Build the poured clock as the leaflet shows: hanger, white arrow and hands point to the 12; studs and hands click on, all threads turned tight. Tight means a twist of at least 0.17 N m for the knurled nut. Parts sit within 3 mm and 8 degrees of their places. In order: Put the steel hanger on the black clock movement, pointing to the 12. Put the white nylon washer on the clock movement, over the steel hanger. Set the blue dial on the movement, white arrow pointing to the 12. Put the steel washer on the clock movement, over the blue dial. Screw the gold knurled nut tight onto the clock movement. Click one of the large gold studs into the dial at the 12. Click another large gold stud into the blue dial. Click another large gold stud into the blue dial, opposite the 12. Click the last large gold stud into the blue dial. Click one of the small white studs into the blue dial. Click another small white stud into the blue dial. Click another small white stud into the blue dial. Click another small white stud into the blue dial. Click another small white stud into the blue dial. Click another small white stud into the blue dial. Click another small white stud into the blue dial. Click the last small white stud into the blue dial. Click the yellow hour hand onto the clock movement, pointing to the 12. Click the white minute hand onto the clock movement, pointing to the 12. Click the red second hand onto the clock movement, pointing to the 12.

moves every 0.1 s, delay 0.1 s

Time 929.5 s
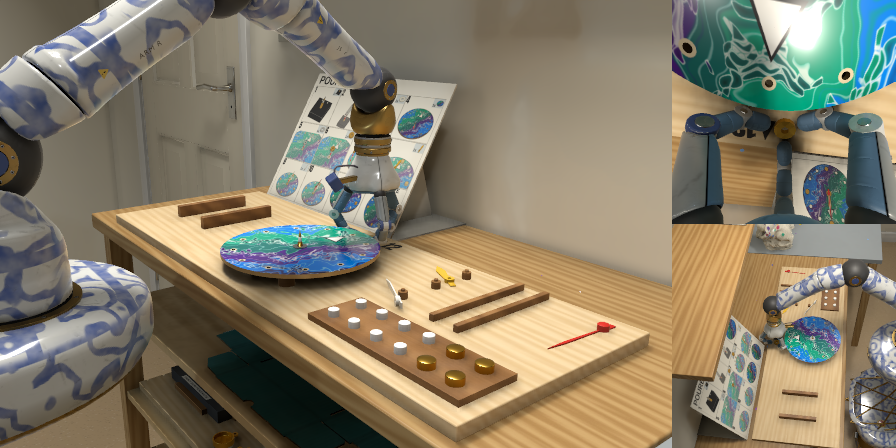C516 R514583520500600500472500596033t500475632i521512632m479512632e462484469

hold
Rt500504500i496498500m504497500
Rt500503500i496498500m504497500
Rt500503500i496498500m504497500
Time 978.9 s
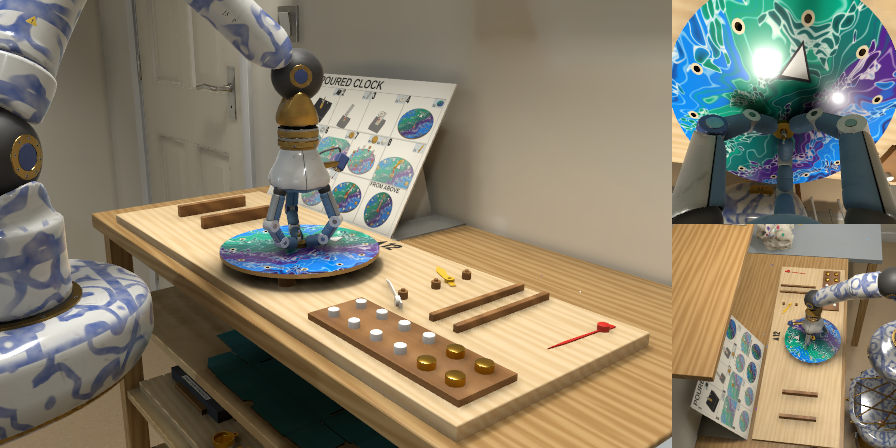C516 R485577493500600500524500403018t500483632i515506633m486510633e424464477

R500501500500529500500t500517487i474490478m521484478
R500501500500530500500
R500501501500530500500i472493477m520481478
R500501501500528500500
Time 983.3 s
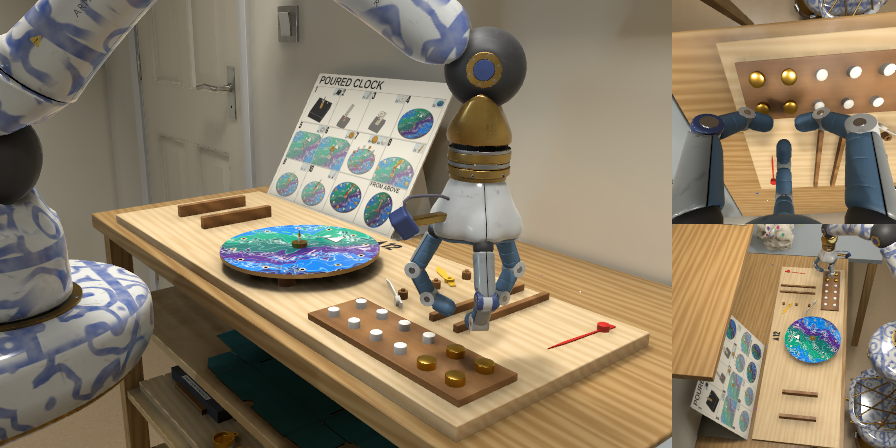C516 R533571410500600500494500600027t500478633i519511633m481511632e463469427

R509508486
R505504493500500500500
R501501498
hold
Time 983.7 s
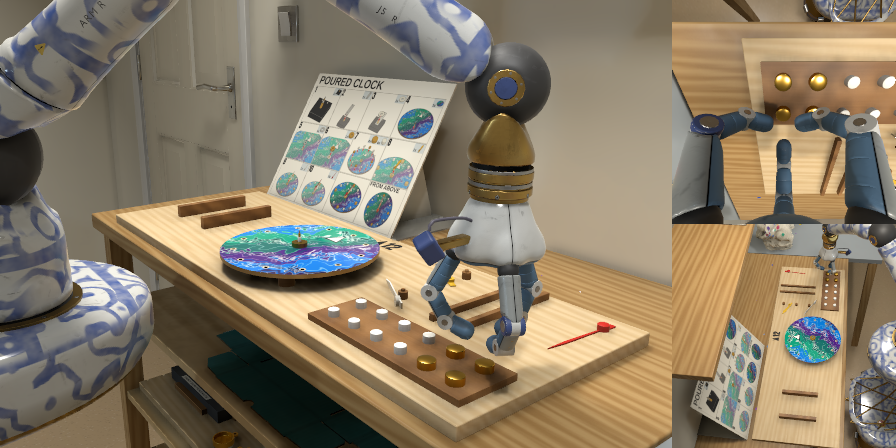C516 R536574405500600500489500599027t500478633i519511633m481511632e467473423

hold
R499511499
R499521498
R499520498
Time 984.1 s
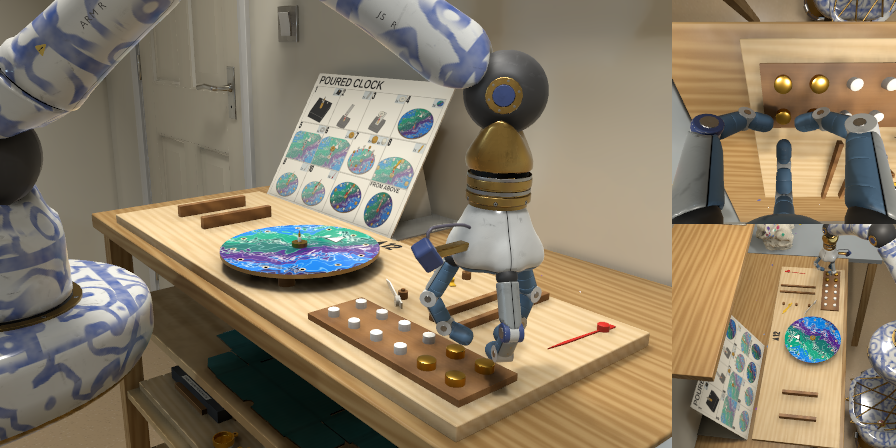C516 R536577405500600500489500599027t500478633i519511633m481511632e468474423

R499513499
R499506500
R500502501
hold
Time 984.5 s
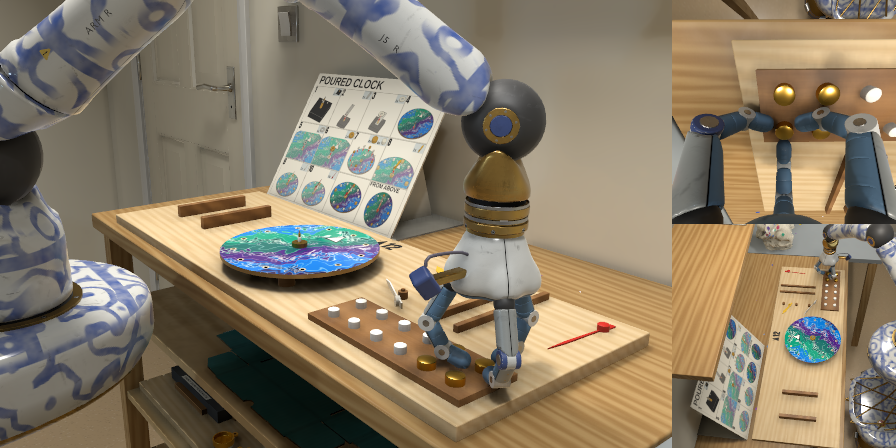C516 R536581404500600500489500599027t500479633i519511633m481511632e470476423

hold
Rt500503500i497499500m502499500
R501499501t500505500i495498500m504498500
hold
R500500500t500504500i496497500m504498500
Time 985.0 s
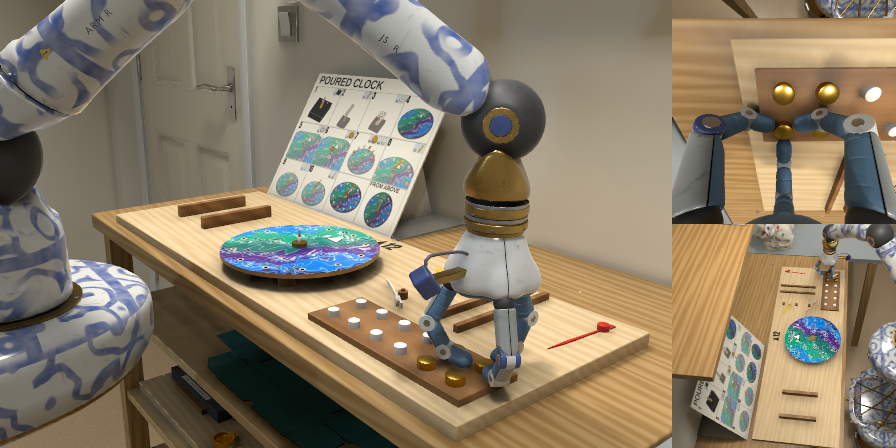C516 R536581405500600500489500599023t500481633i517510633m483510632e470476423

Rt500504500i496497500m504498500
Rt500498500i500499500m504498500
R500498500t500502498i496497497m503498498
R500495500t500509494i487492490m511493491
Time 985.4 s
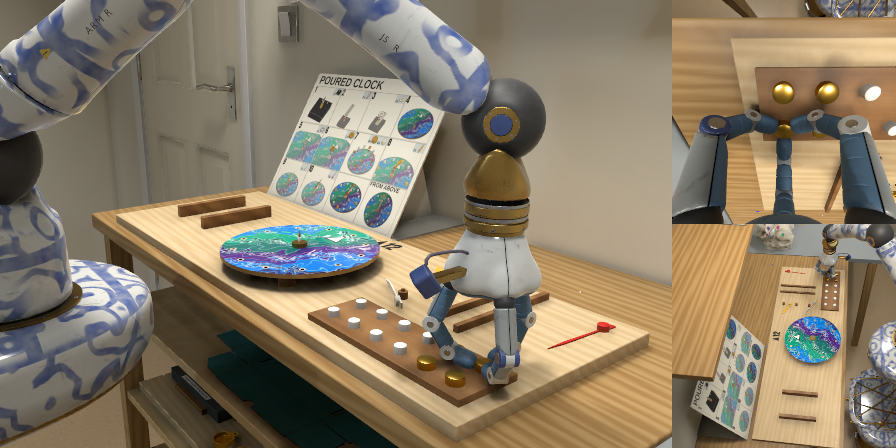C516 R536581405500600500489500599016t500484633i514508634m486508633e470476423

R500488501t500513491i483491486m515492487
R499482504t500512493i484491488m514492489
R495480517i485491488
R490481532t500511493
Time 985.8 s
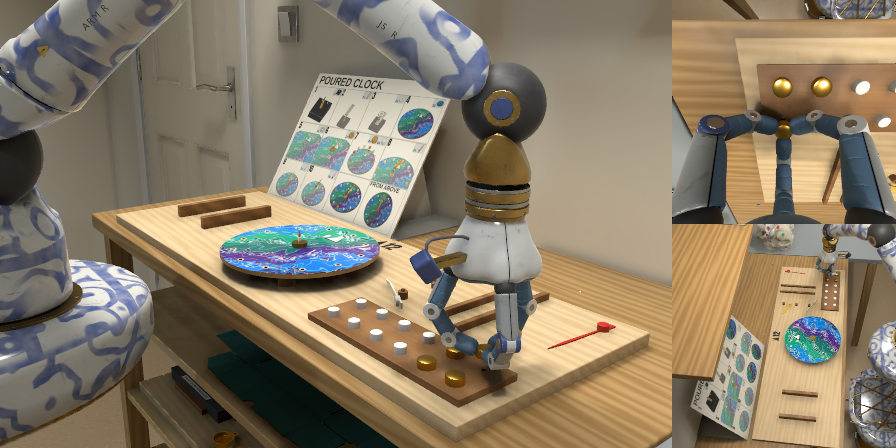C516 R536577405500600500489500599014t500485632i513508632m487507632e468474423

R485488547e484484525
R482495557t500512492i484490487m515491488e484486529
R481498562t500511493i485490488m514492489
R481498562t500512492i484490487m515491488
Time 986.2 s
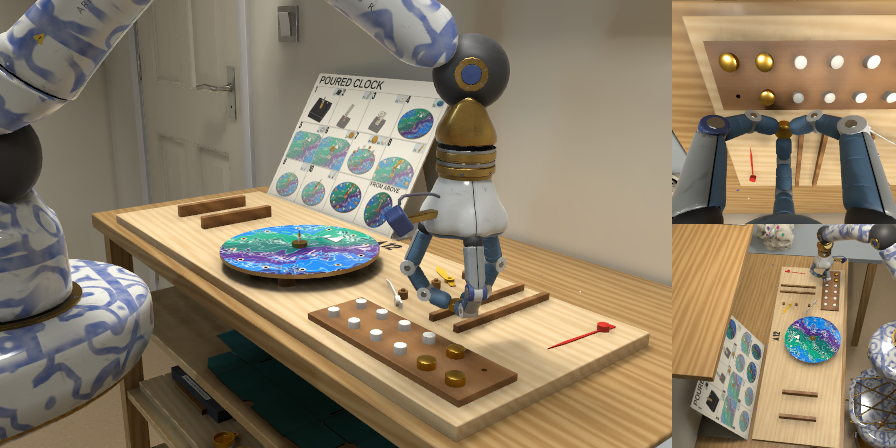C516 R531572424500600500489500599014t500485632i513508632m487507632e461468433

R480498561t500513491i482489485m517490486
R480499561i483489486m516491487
R481499561t500511493i485490488m514492489
R481499561
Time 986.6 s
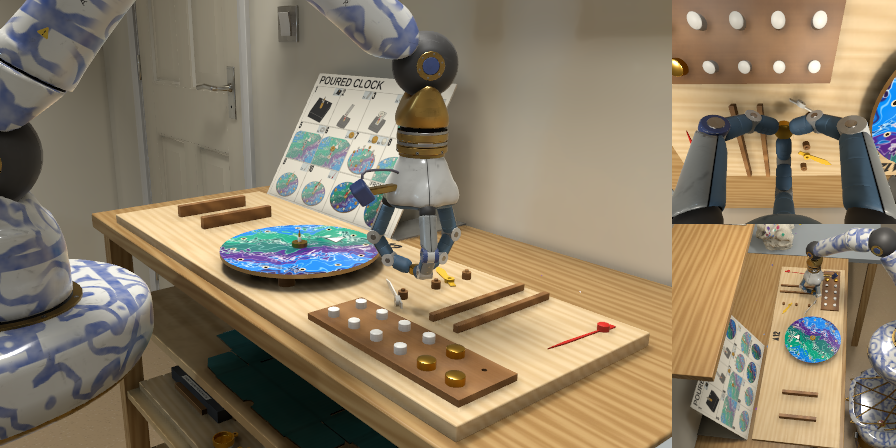C516 R523571450500600500490500599014t500485632i513508632m487507632e455464443

R480499562
R480498562500499500500
R481498561
R482499560500500500500
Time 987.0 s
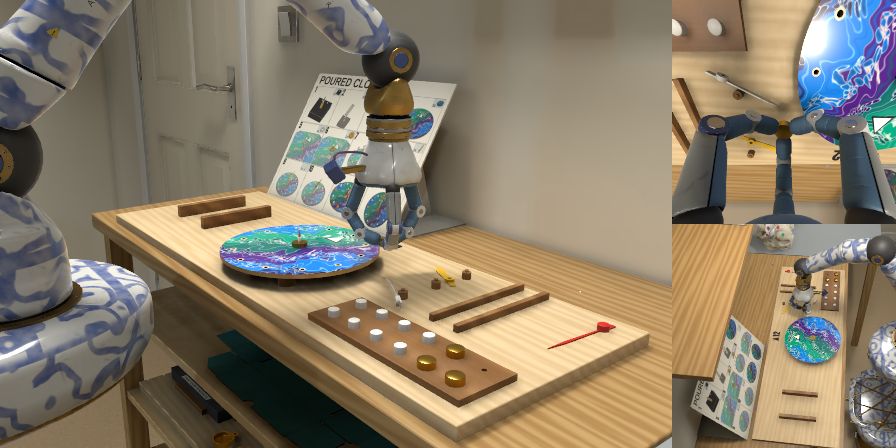C516 R515570477500600500489500599014t500485632i513508632m487507632e451464453

R483499556t500512492i484490487m515491488
R484499549t500511493i485490489m514492489
R488501536
R492502524e496506513
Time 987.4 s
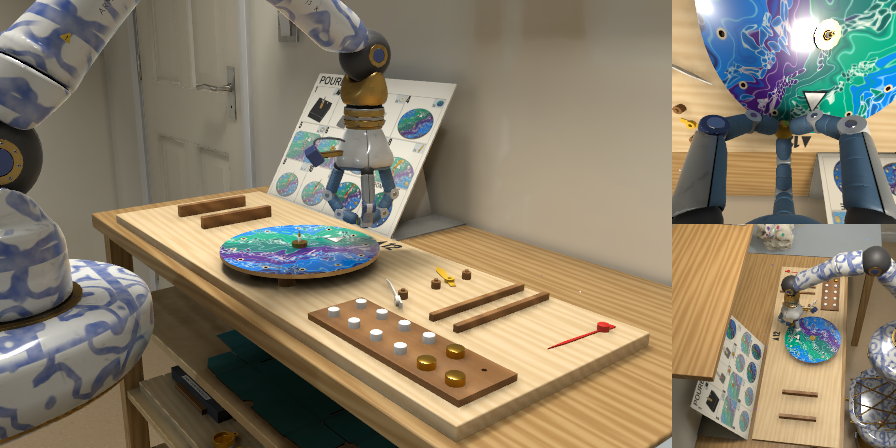C516 R508570500500600499489501599014t500485632i513508632m487507632e449467463

R496501513
hold
hold
R501500499
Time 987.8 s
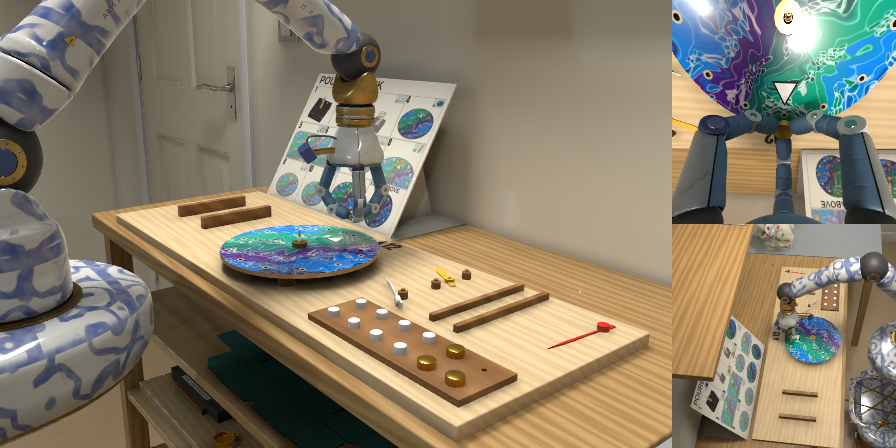C516 R506570507500600500489500599014t500485632i513508632m487507632e448469467

hold
hold
R500504500
R499508500
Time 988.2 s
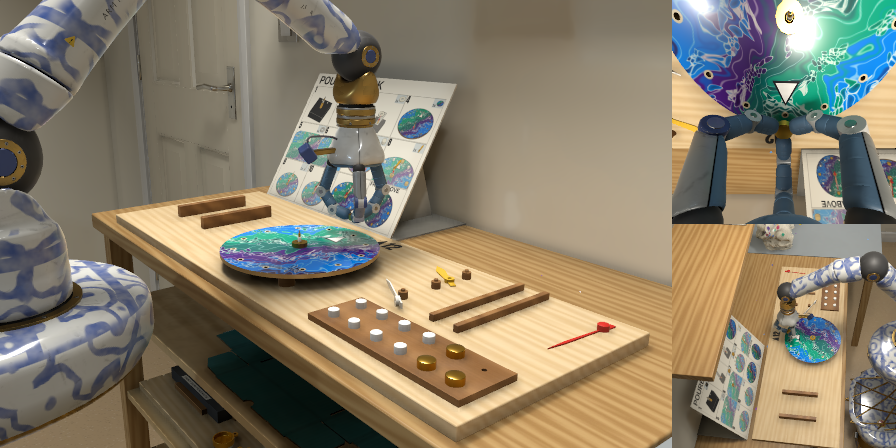C516 R506571507500600500489500599014t500485632i513508632m487507632e448469467

R499513500
R499515500
R499512500
R500507500
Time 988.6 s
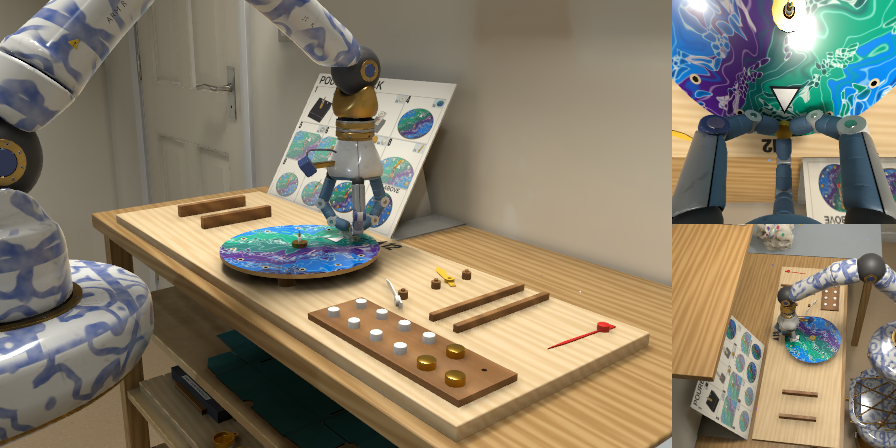C516 R506576507500600500489500599014t500485632i513508632m487507632e449471468

hold
Rt500512492i484489487m515491488
Rt500514491i483488485m517490486
Rt500515489i481487482m519489483
Rt500516488i480486481m520489482
hold
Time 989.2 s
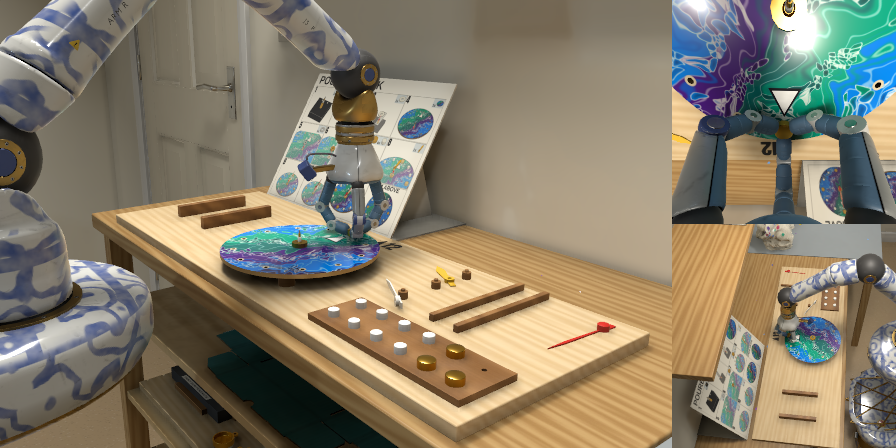C516 R506577507500600500489500599014t500485632i513508632m487507632e450471468

Rm520489483
R500503500
R500505500
R500507500
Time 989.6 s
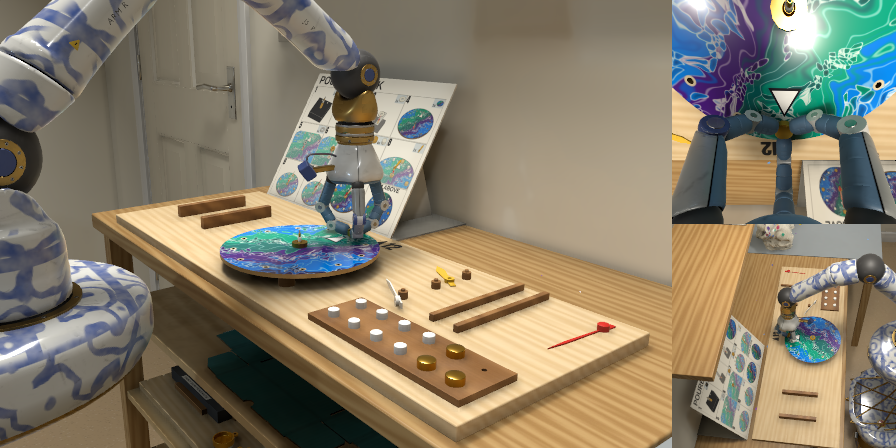C516 R506577507500600500489500599014t500485632i513508632m487507632e450471468

R500509500
hold
R500506500i479487482m520488482
R500501500
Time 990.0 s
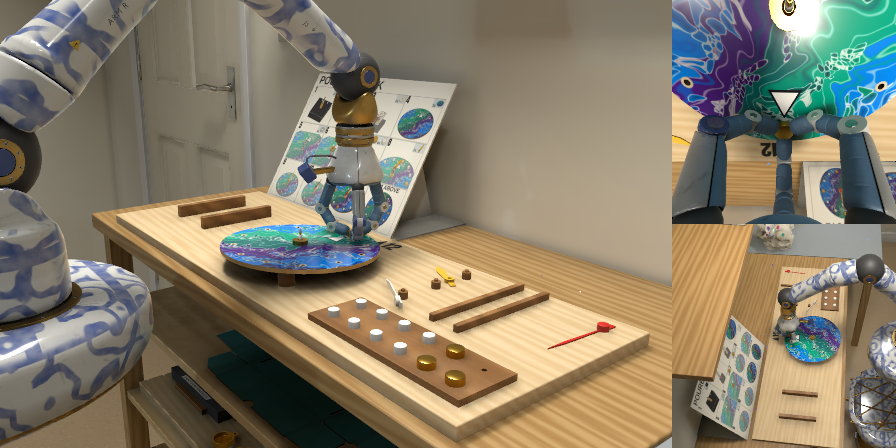C516 R506578507500600500489500599014t500485631i513508632m487508632e450472469

R500497500
R500496500
Rt500514490i480489483m518489484
Rt500515489i479488482m519489483
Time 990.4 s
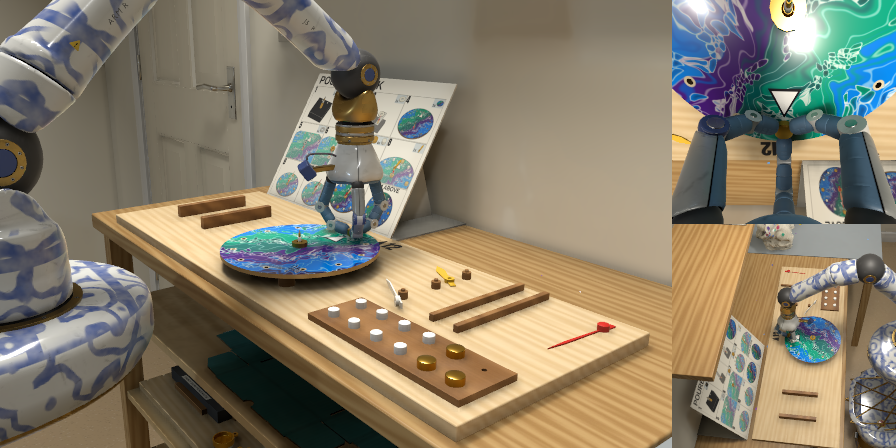C516 R506577507500600500489500599014t500485632i513508632m487507632e450471468

Ri479488481m520488482
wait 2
R500500500t500508495i488493492m511494493
R500501500t500501500i499500500m501500500
Rt500499500i501500500m499500500
R500499500t500498500i501501500m499501500
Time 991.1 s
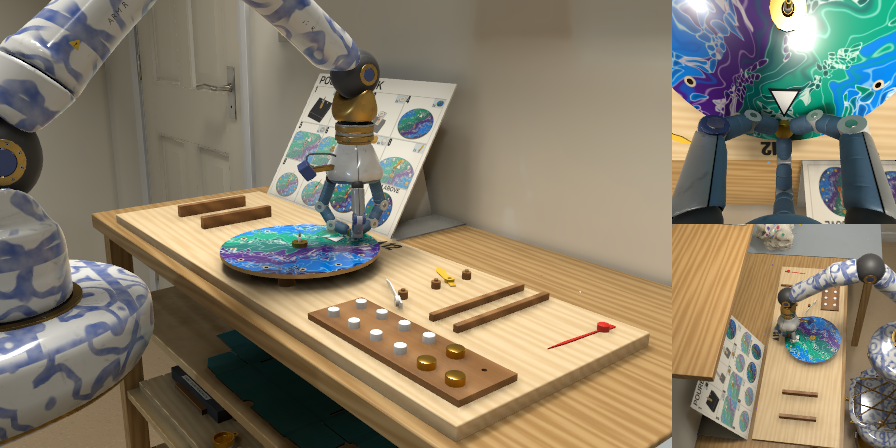C516 R506577507500600500489500599015t500484633i514508633m487508632e450471468

R500492498t500498499i502501499m498501499
R501486494t500497499i502501499m498501499
R505486479t500496500i504502500m496502500
R509491464
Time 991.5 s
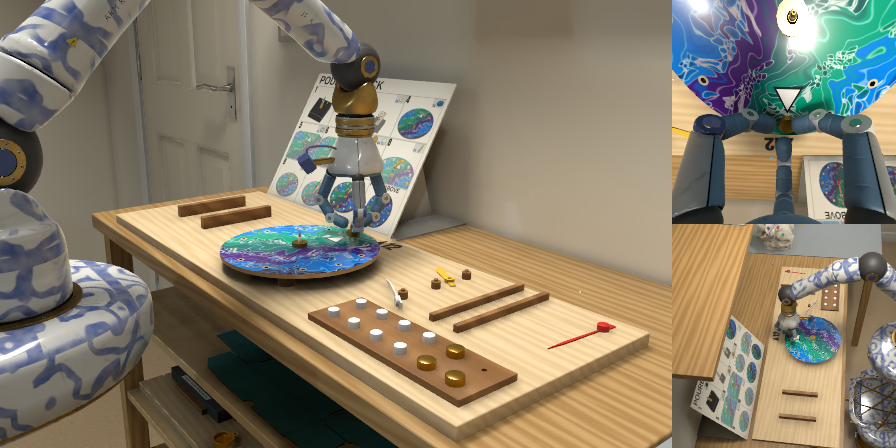C516 R506573505500600500489500599021t500481632i516509632m485509632e449470467

R511497450
R512500442
R513501438
R514502437
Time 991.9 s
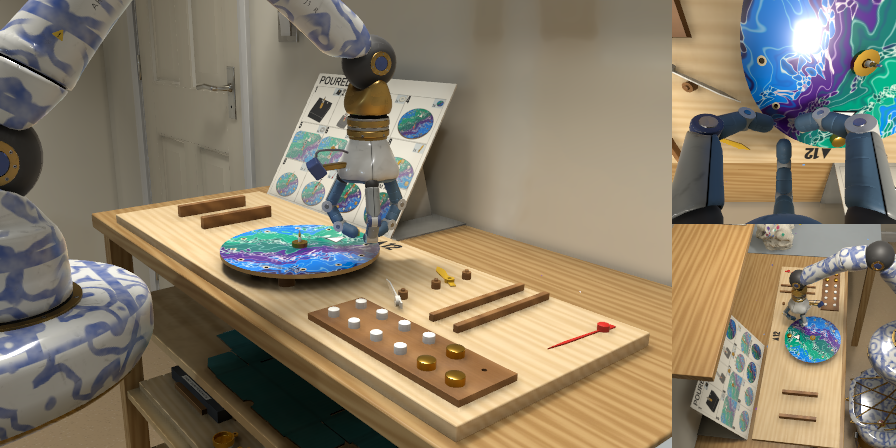C516 R511572484500600500489500599027t500479632i519511633m482510632e449465457

R514502438
R514501438
R513502438e507499479
R513502438500500500500e508501480
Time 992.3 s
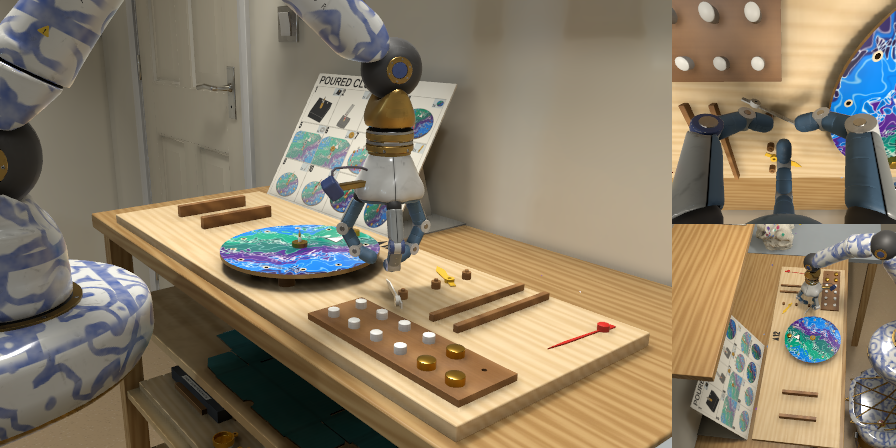C516 R516573457500600500489500599027t500479632i519511633m482510632e451462446

R513502438
R514502438
R514502438
R514502439
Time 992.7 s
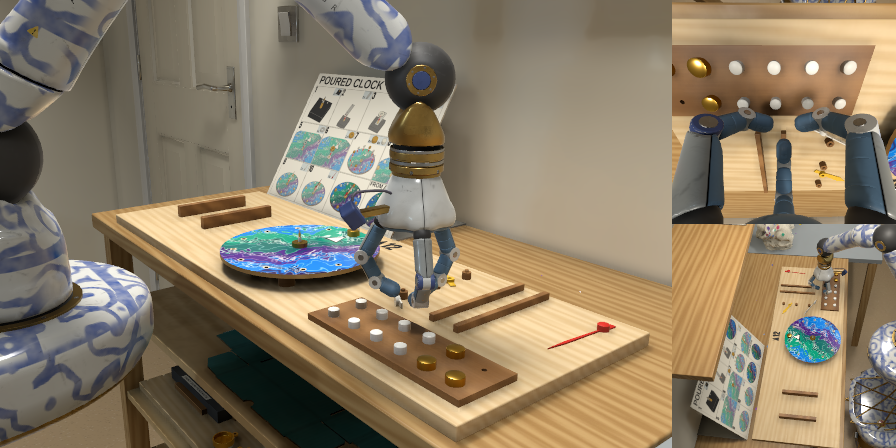C516 R521574430500600501489499599027t500479632i519511633m482510632e455463436

R514502438
R513503440
R510509452
R507515467
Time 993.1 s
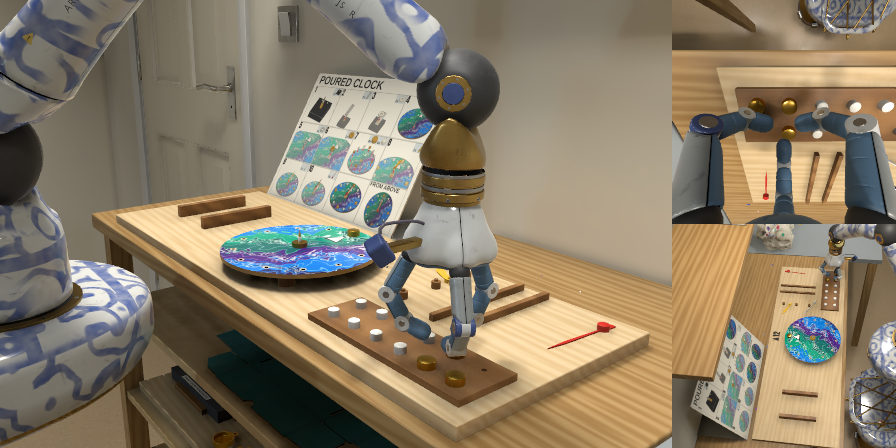C516 R526575405500600500489500599027t500479632i519511633m482510632e461467425

R504516484
R501513495
hold
R500502500
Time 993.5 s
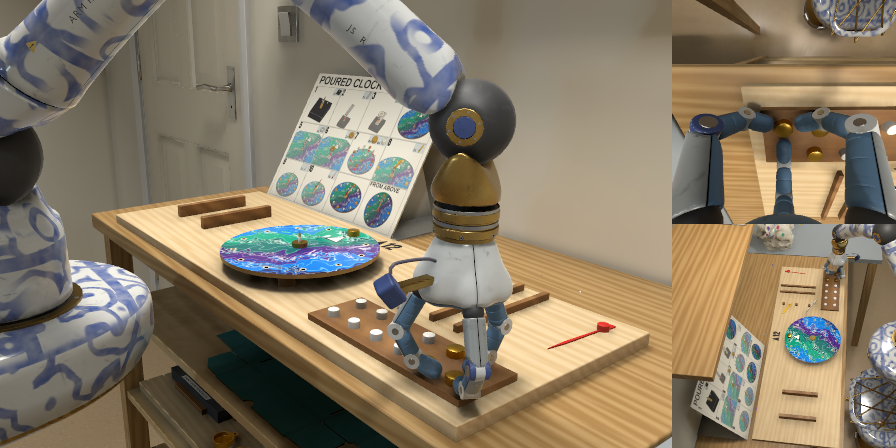C516 R528581398500600500489500599027t500479632i519511633m482510632e465472420

hold
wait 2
Rt500505500i496498500m503498500
Rm504498500
R500499500t500505500i496497500
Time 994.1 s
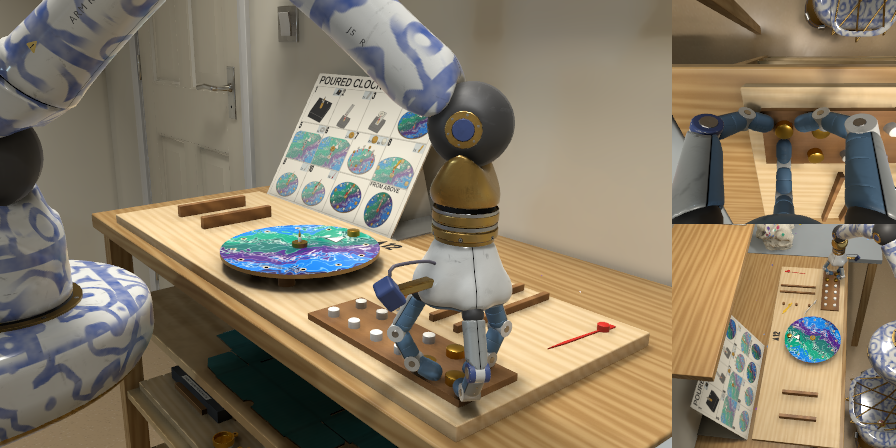C516 R528581398500600500489500599025t500480632i518510633m482510632e465472420

Rt500504500i496497500m504498500
Ri496497500m504498500
Rt500500499i497499498m502499499
Rt500506495i489494491m510494492
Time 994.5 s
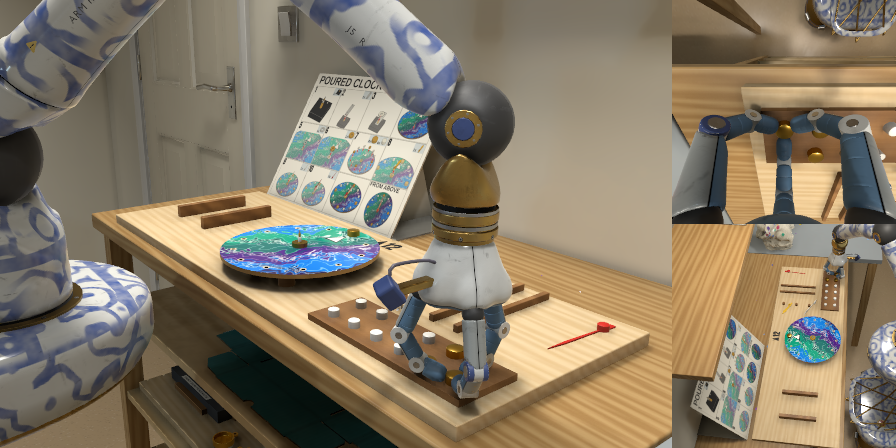C516 R528581398500600500489500599016t500484633i514508634m486508633e465472420

Rt500513490i482490484m517490485
Rt500516489i479488482m520489482
Rt500513492i483490486m517491487
Rt500510493i485491489m514492489
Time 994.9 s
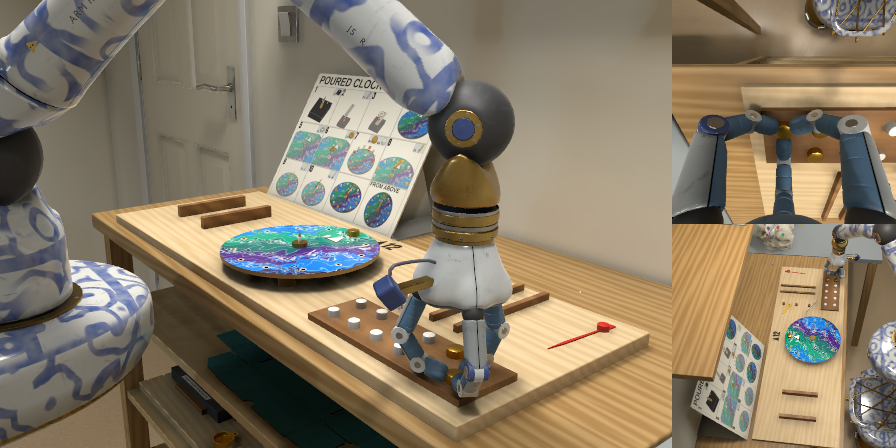C516 R528581398500600500489500599014t500485631i513508632m487507631e465472420

hold
R500499500
R500497500
R500493501
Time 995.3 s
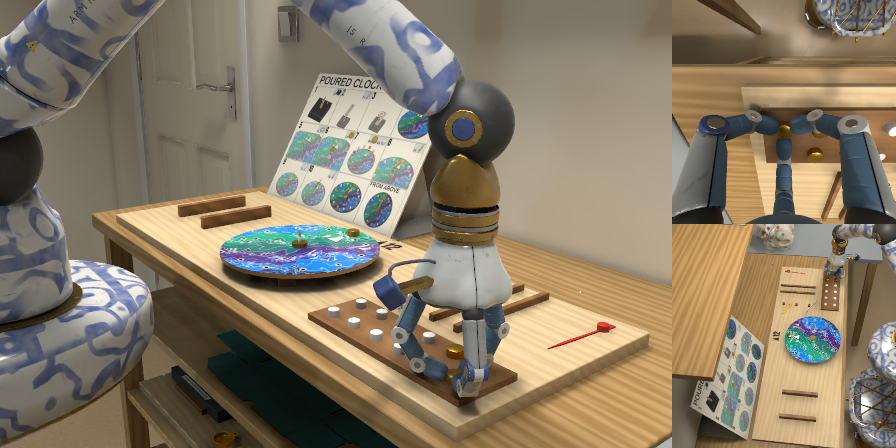C516 R528581398500600500489500599014t500485632i513508632m487508632e465472420

R499486501
R497481506
R491479518
R483482533
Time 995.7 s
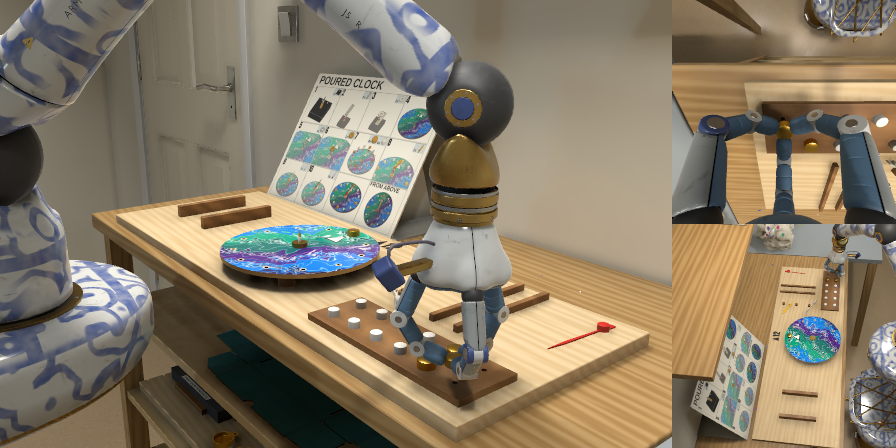C516 R527576399500600500489500599014t500485632i513508632m487508632e463469421

R477488545t500511493i484490488m515491488
R473494552
R472497555t500512491i482489485m517490486
R472497556t500514490i481488483m519489484
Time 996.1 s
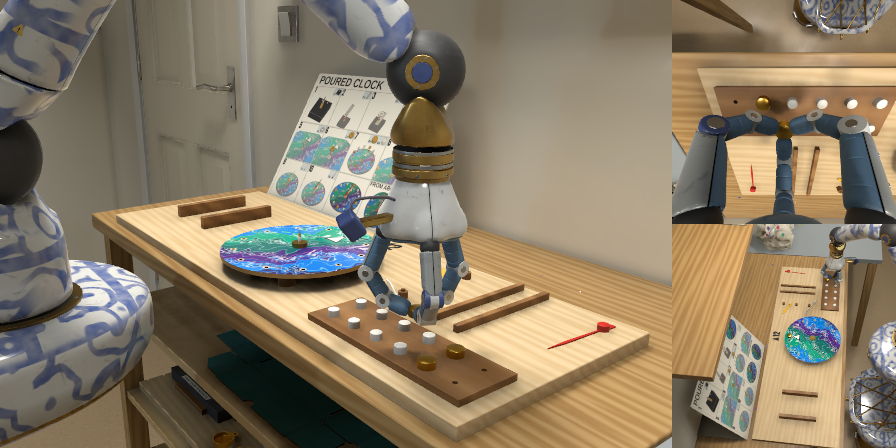C516 R519571417501600500489500599014t500485632i513508632m487508632e453461429

R472496556t500515489i480488482m520488483
R472496555
R471497555
R471497555
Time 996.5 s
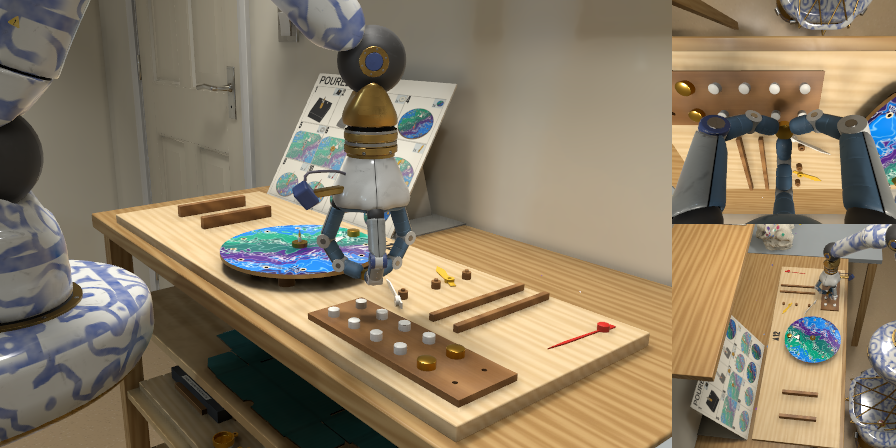C516 R507569441501600500489500599014t500485632i513508632m487508632e444456437

R472497555e484496518
R472498555
R472499556
R472499555
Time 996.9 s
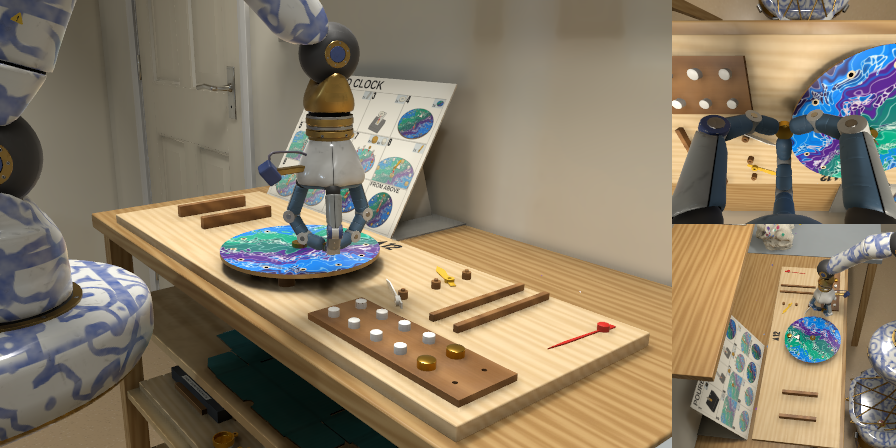C516 R495568465501600500489500599014t500485632i513508632m487508632e436454444

R472500555
R472500555
R472500555
R473500553
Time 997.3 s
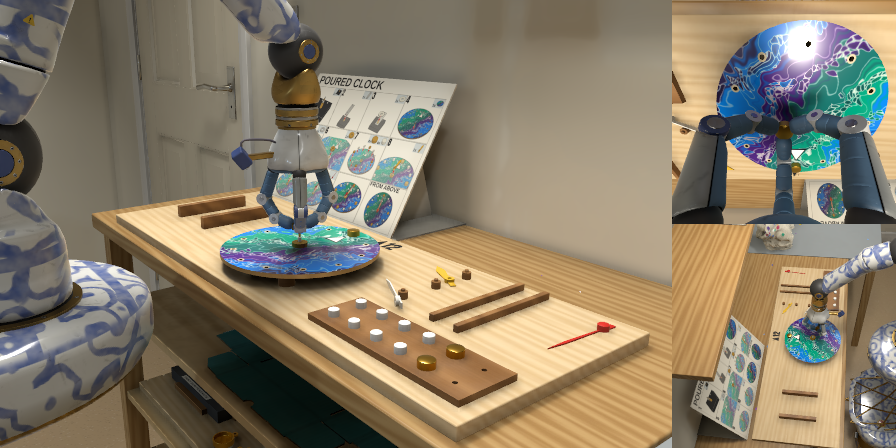C516 R484568489501600500489500599014t500485632i513508632m487508632e433455452

R475500549500500500500
R479502540t500514490i481488483m519489483
R486506527t500512491i483489485m517490485
R493508515t500511493i484490488m515491488
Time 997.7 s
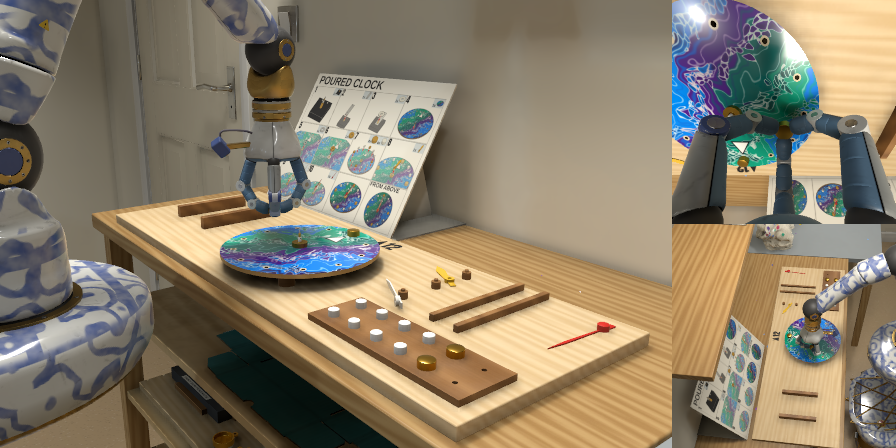C516 R474569509500600499489501599014t500485632i514508632m487508632e431457461

R497505507t500510493i486491489m514491489
hold
R500500500
hold
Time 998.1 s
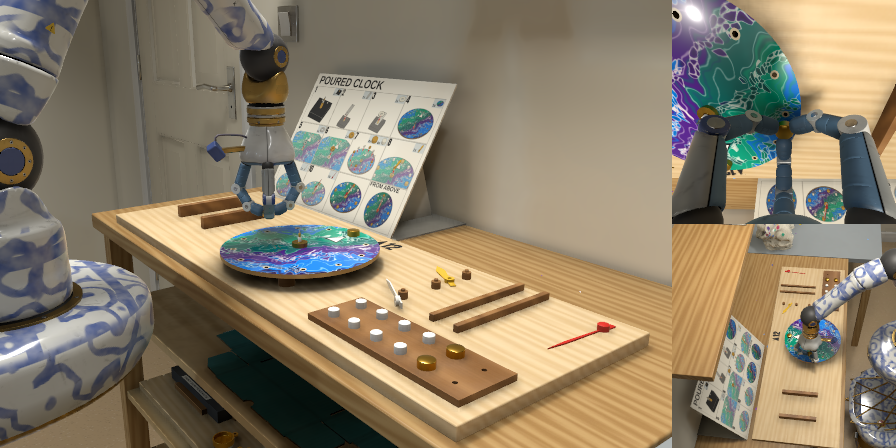C516 R472571514500600500489500599014t500485632i514507632m487507632e432459463

R500501499
R499504499
R499509500
R498514500
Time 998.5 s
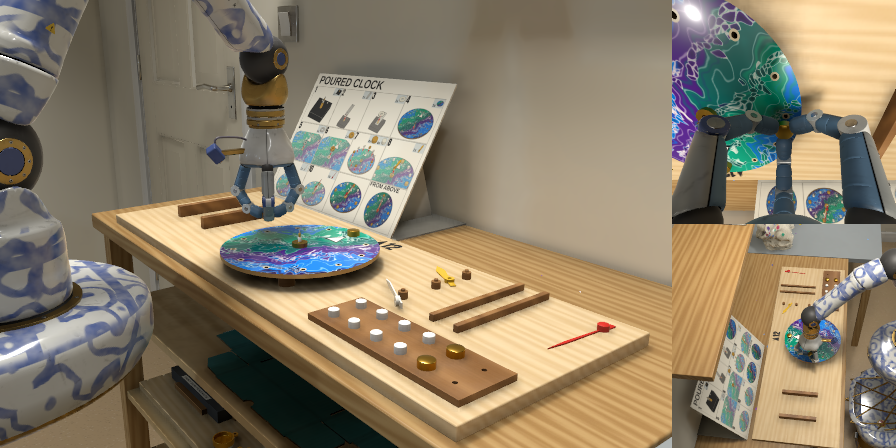C516 R472572513500600500489500599014t500485632i514507632m487507632e432459463

R498514500
R499509500
R500504500
hold
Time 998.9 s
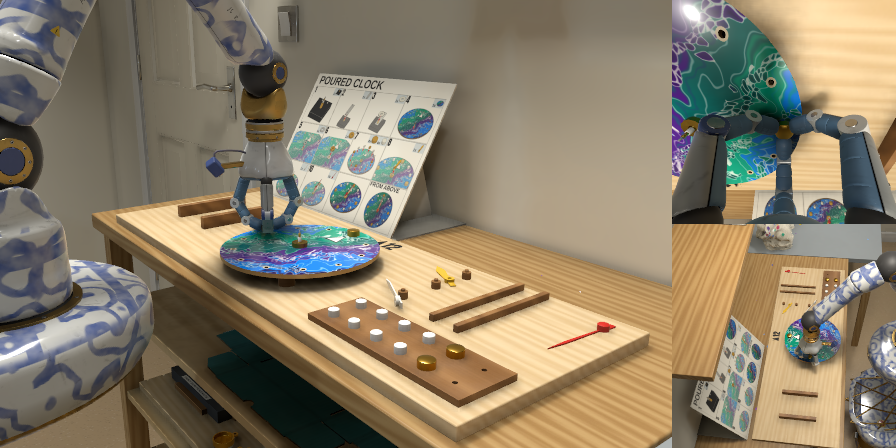C516 R471577514500600500489500599014t500485632i514507632m487507632e434461466

R500501500
hold
Rt500511493i485490488m515491488
Rt500513491i483489485m517490485
Rt500514490i481488484m519489484
Rt500515489i480487482m519488482
R500503499
R500505499
R499507499
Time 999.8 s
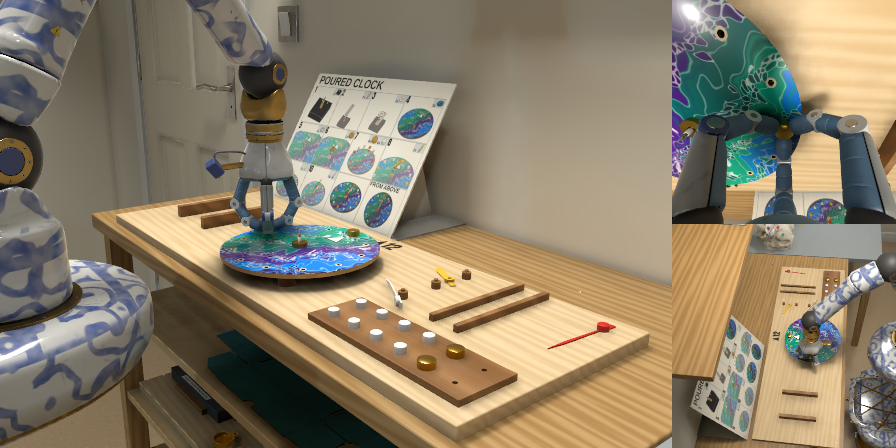C516 R471577514500600500489500599014t500485632i514507632m487508631e434461466

R499508499
R500508499
R500505499i479488482
R500500499
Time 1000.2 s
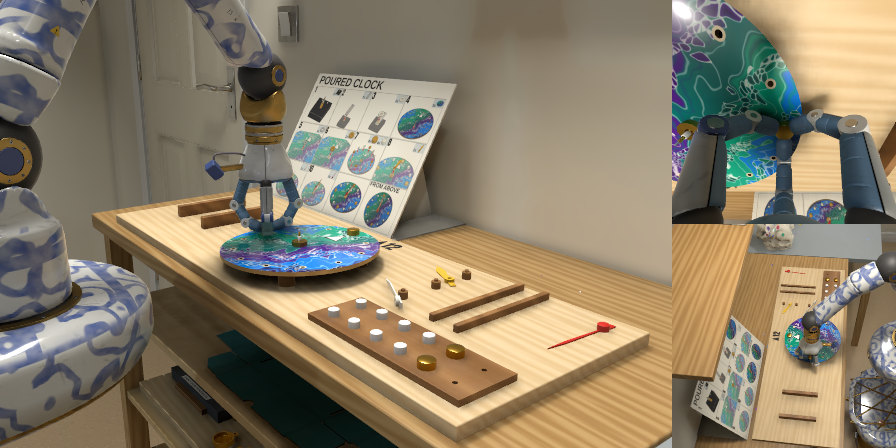C516 R471578514501600500489500599015t500485631i514507632m487508631e434461466

R500496499
hold
Rt500512491i482490485m517490486
Rt500510493i485492488m514492489
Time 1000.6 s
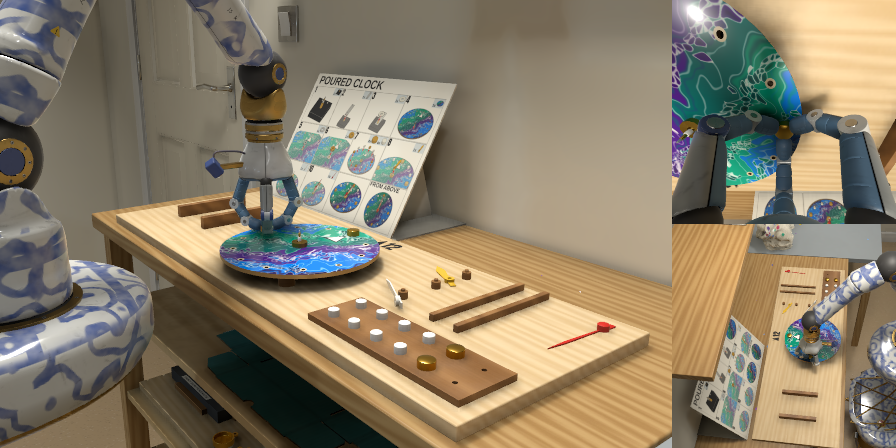C516 R471577513500600500489500599014t500485632i514507632m487507631e434461465

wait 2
Rt500506496i490495494m509495494
R500501500t500501499i498499499m502499499
Rt500499500i501500500m499500500
R500499500t500498500i501501500m499501500
R500491500t500498500i501501500m498501500
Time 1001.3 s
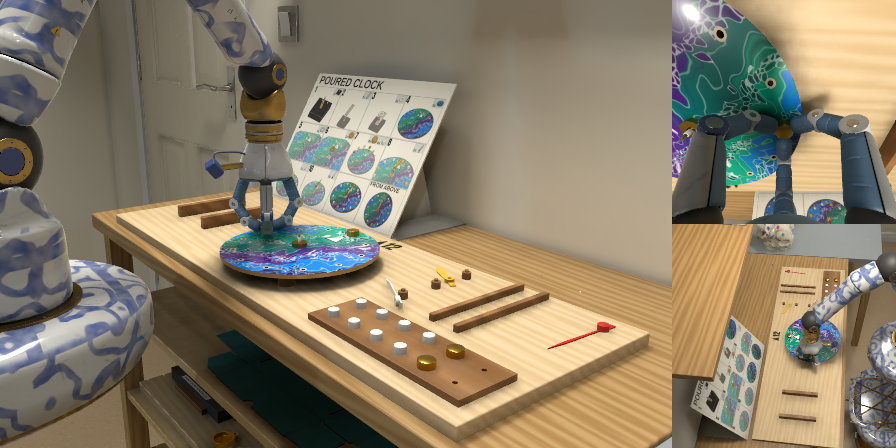C516 R471577513500600500489500599018t500483632i515508633m486508632e434461466

R501484498t500497499i502501499m498501499
R506479489t500496500i503502500m497502500
R514479478i503502500m497502500
R523486464t500498501
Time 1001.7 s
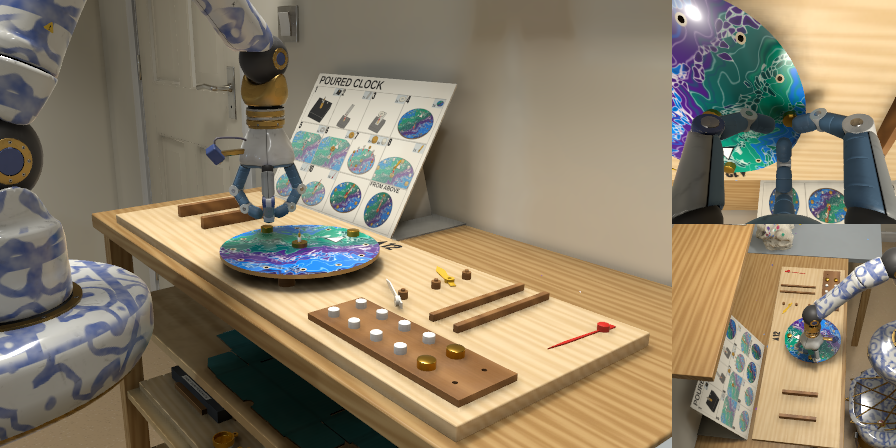C516 R473570510501600500489500599023t500480632i517509632m484509632e432458462

R529495453m498501501
R532501448
R532501447
R532501448
